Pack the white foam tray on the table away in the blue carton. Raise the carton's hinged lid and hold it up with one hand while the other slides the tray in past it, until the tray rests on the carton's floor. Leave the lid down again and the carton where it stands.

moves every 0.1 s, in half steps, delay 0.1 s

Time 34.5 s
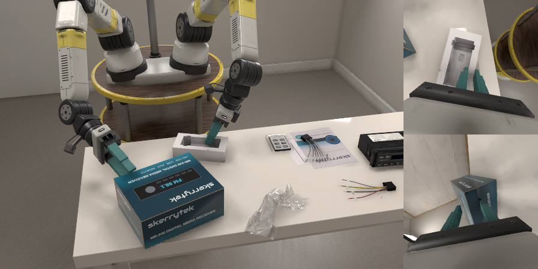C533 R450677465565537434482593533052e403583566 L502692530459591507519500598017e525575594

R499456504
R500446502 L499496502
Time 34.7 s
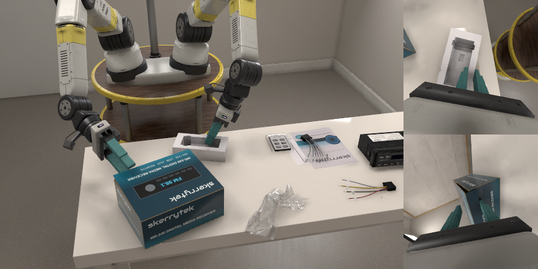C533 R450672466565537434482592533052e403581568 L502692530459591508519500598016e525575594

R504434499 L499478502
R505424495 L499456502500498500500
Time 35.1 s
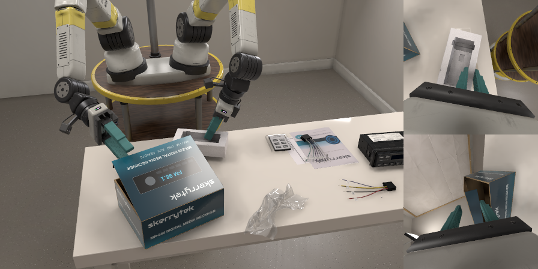C533 R451658465565537434482592533052e403573574 L502685530459591507517500599016e525572596

R518422471507500504500 L496424493500470500500
R522424464510500506500 L494432493500466500500
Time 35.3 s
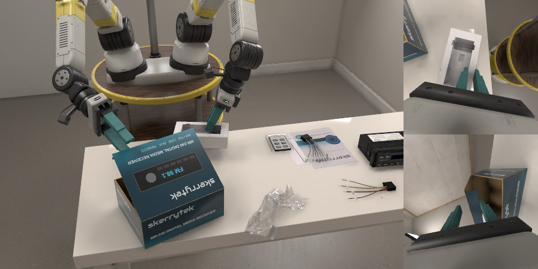C533 R452651462565538434481592534052e404570577 L502679529459591504510500600016e523568601

R525432457512500507500 L496448491500464500500
R528440452514500507500 L496466491500464500500
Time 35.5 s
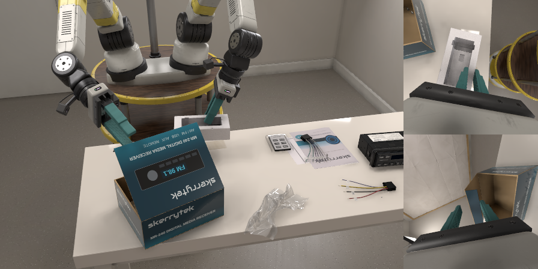C533 R455641457564543436478590539052e406569578 L501670528459591497493500600016e521563605

R531452450514500507500 L495476489500464500500
R533460449512500507500 L496478491500464500500
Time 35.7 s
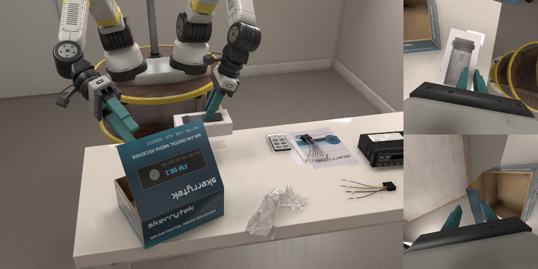C533 R458635451563548439476587543052e411570576 L500667527460591492479500598016e519561608

R535474449512502507500 L498480490498466500500
R535484449514502507496 L496484491498468500500
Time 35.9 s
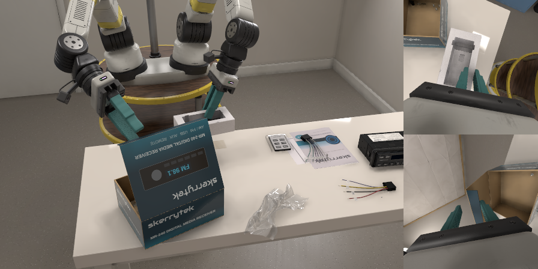C533 R462632445562553442473584547052e416574573 L500665525461591486466500594016e517559610

R536496451512500507500 L498488492500474500500
R533504457512500506490 L497492497500484500500
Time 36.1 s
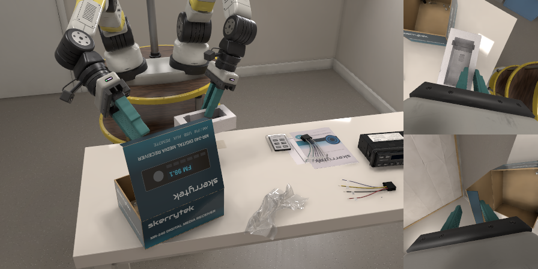C533 R466631439560558445470580552052e422581567 L500663524463591481455500589016e516557613

R524506470509502504500 L498496500500492500500
R515510484507502503493
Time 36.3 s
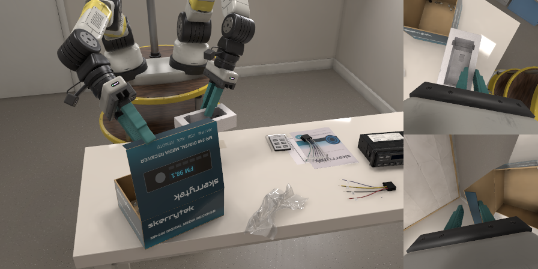C533 R469632435558563448468576556042e425593560 L500663524464591479451500587016e515556614

R508510498502500501500
R499512506502500501500 L500498502
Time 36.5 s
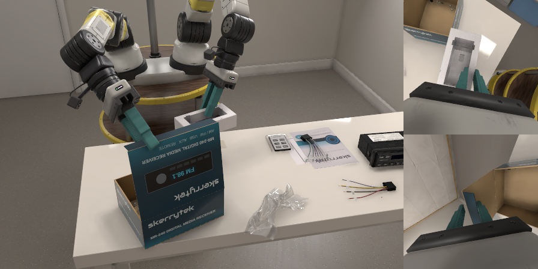C533 R471633433557564449468575558035e425603556 L500663524464591479450500587016e515556614

hold
hold
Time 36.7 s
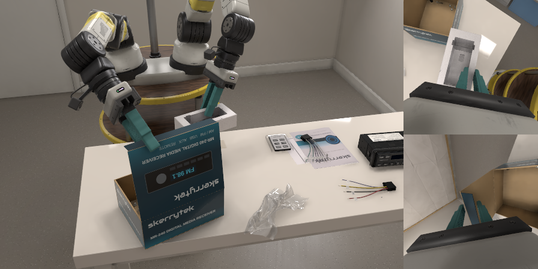C533 R471634433557565450467574559035e425604555 L500663524464591479451500587016e515556614

hold
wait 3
L497498503
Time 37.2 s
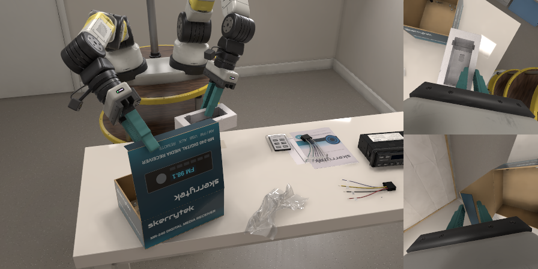C533 R471634433557565450467574559035e425605555 L500663524464591479451500587016e515556614

hold
hold
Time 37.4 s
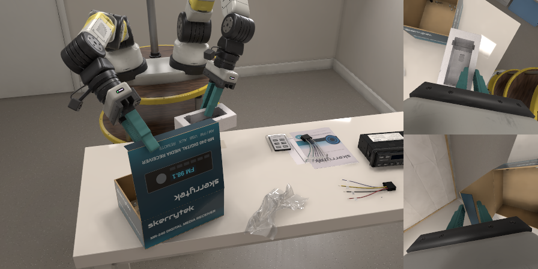C533 R471634433557565450467574559035e425605555 L500663524464591479451500587016e515556614

hold
R499500506498500500489 L490500484
L481500463
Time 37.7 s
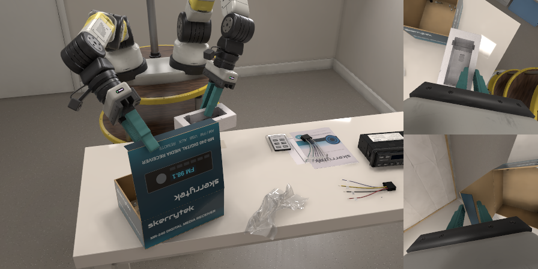C533 R471634433557565450467574559035e425605555 L500663524464591479451500587016e515556614

R499500506500500500500 L470500443
L463498429
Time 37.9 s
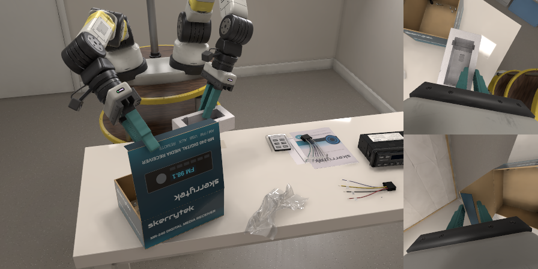C533 R471634434557565449467574558035e425603555 L498663521464591480451500587016e514557611

L456498418
L457498413498498500500
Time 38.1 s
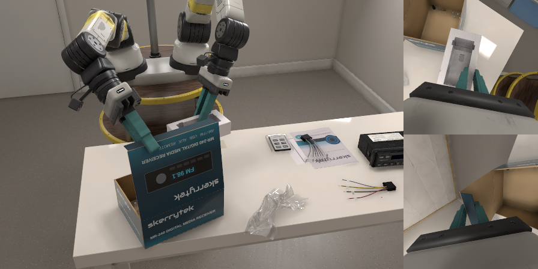C533 R471634433557565449467574558025e425603555 L494663512464591480451500587016e512561605

L455498412
L455498412
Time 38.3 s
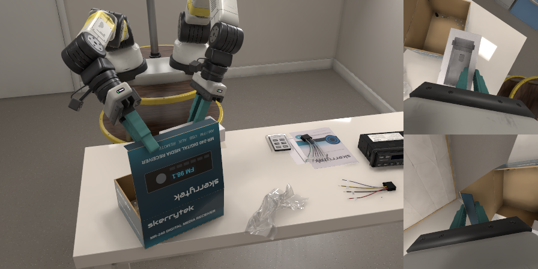C533 R471634433557565449467574558025e425603555 L489663502464591480450500587016e509566597

L455500412
L457502413498498500500
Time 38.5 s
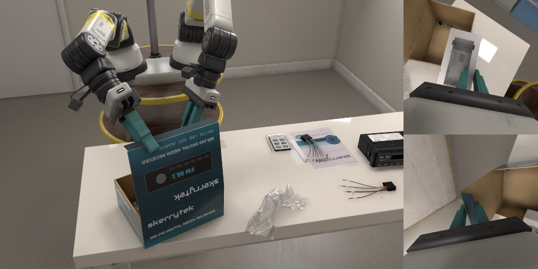C533 R471634433557565449467574558025e425603555 L484663492464591480450500587016e506572590

L462514418
L469530429
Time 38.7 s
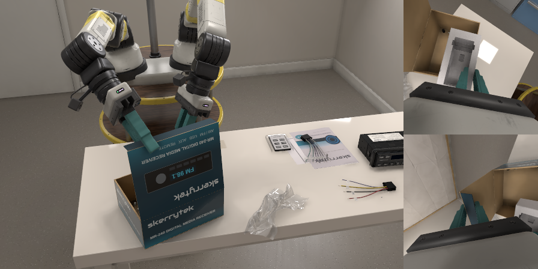C533 R471634433557565449467574558025e425603555 L479663482464591480450499587016e502580582

L487556454
L501574479
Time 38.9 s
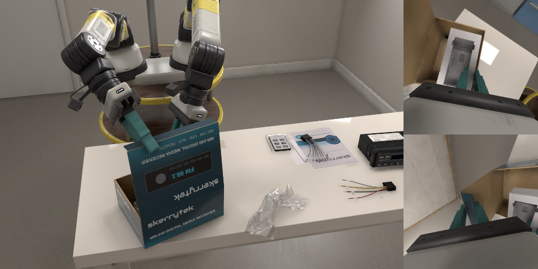C533 R471634433557565449467574558025e425603555 L476666474464591480450499586016e499589575

L510576498
L509566504
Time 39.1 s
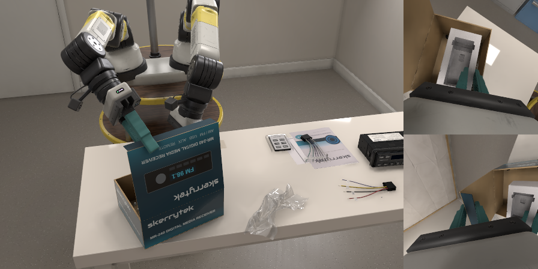C533 R471634433557565449467574558025e425603555 L476673471464591480450500586016e499595572

L508554506
L506544507
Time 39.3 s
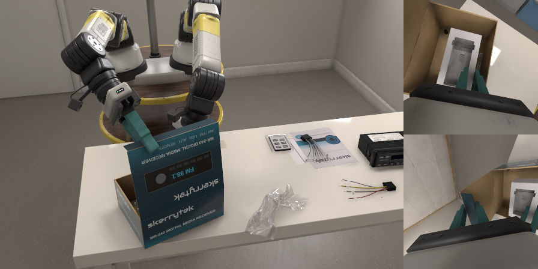C533 R471634433557565449467574558025e425603555 L477682471464591479450500586016e500597571

L503534505
L501526504500500500514
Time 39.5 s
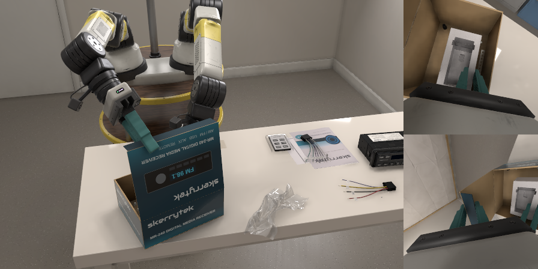C533 R471634433557565449467574558025e425603555 L477688471464591479450500586016e501598570

L500514502
hold
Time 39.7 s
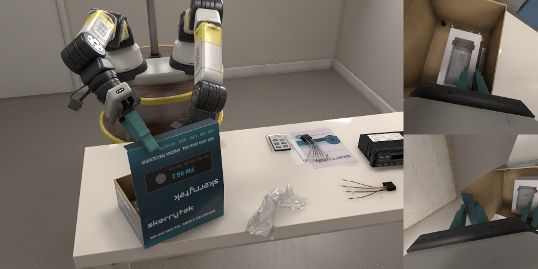C533 R471634433557565449467574558025e425603555 L478690471464591479450500586016e501600570

hold
hold
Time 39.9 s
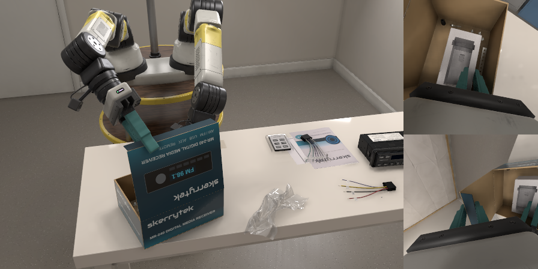C533 R471634433557565449467574558025e425603555 L478691471464591479450500586019e501600570

hold
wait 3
L501480504
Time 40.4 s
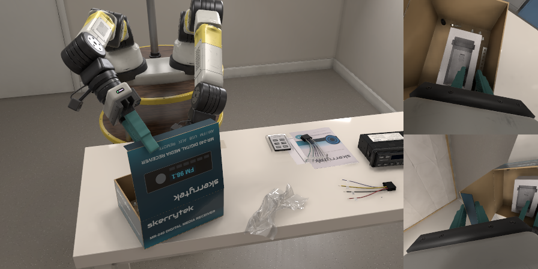C533 R471634433557565449467574558025e425603555 L478692471464591479450500586030e501600570

R499498506500500500518 L503460505
L508438506
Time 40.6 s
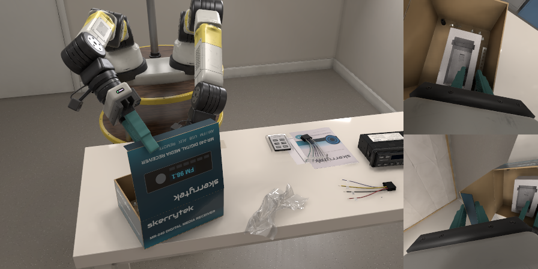C533 R471634433557565449467574558025e425603555 L478690471464591479450500586030e501599570

L508422508
L511410510
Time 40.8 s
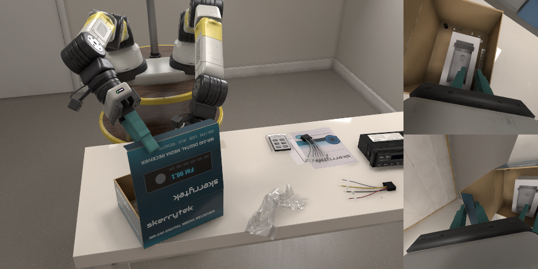C533 R471634433557565449467574558025e425604555 L479684472464591479450500586030e501596571

L512410518502498500517
R497498515498498499500 L521426538502490500500e515446536
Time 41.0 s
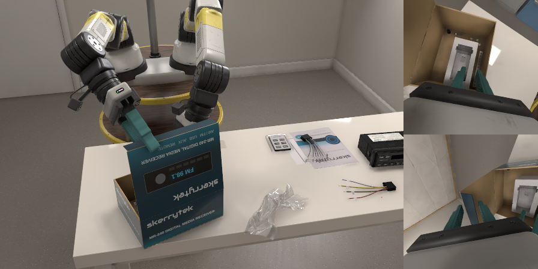C533 R471634433557565449467574558043e425604555 L480674473464591479450500586030e501592574

R494498528495498497500 L529446561500484500537
R487502540493500496500 L535464578500480500500
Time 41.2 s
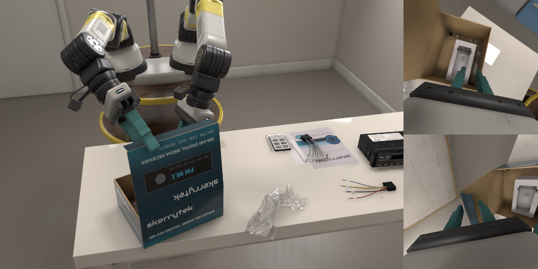C533 R471635434557565450467575558043e425601556 L482666476465591478447500585030e503585578

R480514546490500494500e492420545 L536474582500476500540
R471528552488500493500 L536480584500476500523
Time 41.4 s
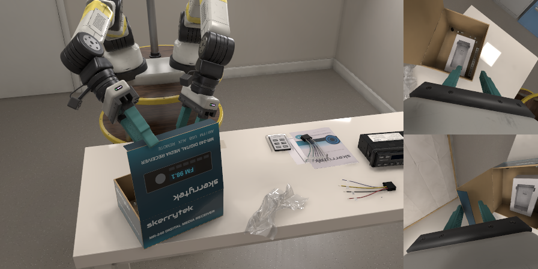C533 R470634438559562448468577556043e425590562 L485662484467591475440500580064e505575586

R467540559488500493500 L539480585500476500520
R463548562488500494500 L535480580502478500500
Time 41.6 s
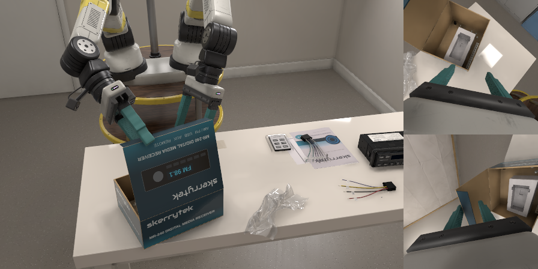C533 R467637443560558445471580552043e422581567 L489660493469591472433500574087e506566595

R461552562488500494500 L529482571502480500507
R461556561486498493500 L523488556502484500500
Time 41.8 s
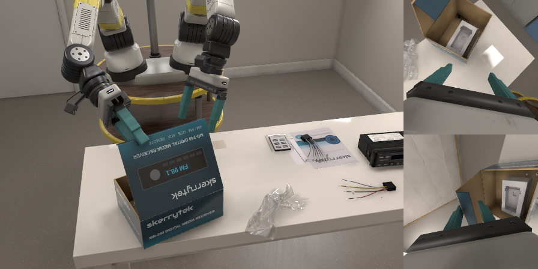C533 R464641448562554443472583549043e416575572 L493658500471591470428500569103e507560604

R462558558486498493500e448496506 L515490540500490500500
R465556551486500493500e461506499 L509494521500494500500
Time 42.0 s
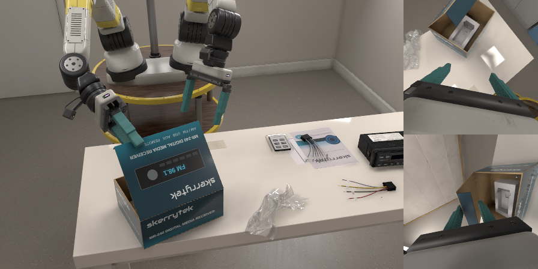C533 R458649456563548440475587544043e409572574 L496656508473591468422500563110e507556610

R471550542486500491500
R475554533488500493500
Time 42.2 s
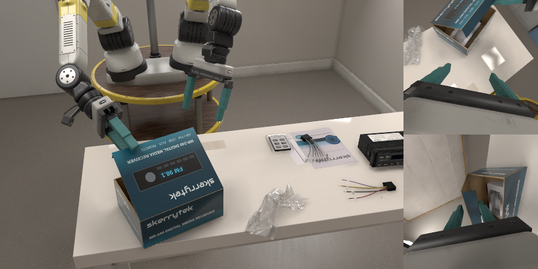C533 R455655461564543437478589539043e405572575 L497655511474591467421500561110e507555613

R483560524491498496500 L499500502
R490560517
